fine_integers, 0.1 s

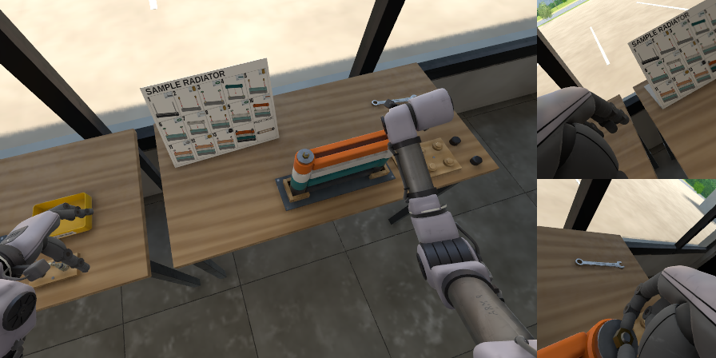R 547 -535 244, 0 0 -100, 57 -82 0, 5, tips 14 31 108, 22 58 110, 5 45 63, -12 43 56, -28 40 51. L 450 311 336, 0 -20 -98, -100 0 0, 96, tips 15 12 123, 26 -105 124, 5 -106 125, -16 -106 122, -40 -102 103. Base. Head -17 64. Camera 219 -18 874, 42 -13 -90, -30 -96 0
54655,-53550,24357,-29937,-9404,-48,481,1391,3134,10824,2183,5767,10957,500,4464,6341,-1178,4304,5647,-2772,4002,5084,44961,31070,33560,21204,-21169,2111,9600,1504,1200,12308,2592,-10543,12443,500,-10620,12530,-1612,-10634,12168,-3973,-10203,10318,0,0,0,-3000,11197

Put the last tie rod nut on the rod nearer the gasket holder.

54617,-53357,24377,-31385,-2161,17,0,1677,3949,10523,2183,4961,10533,500,4462,6354,-1167,4308,5639,-2771,4006,5077,44981,31066,33573,21192,-21165,2122,9600,1500,1196,12309,2592,-10542,12444,500,-10618,12530,-1612,-10633,12168,-3972,-10202,10319,28,-12,2,-2984,11198
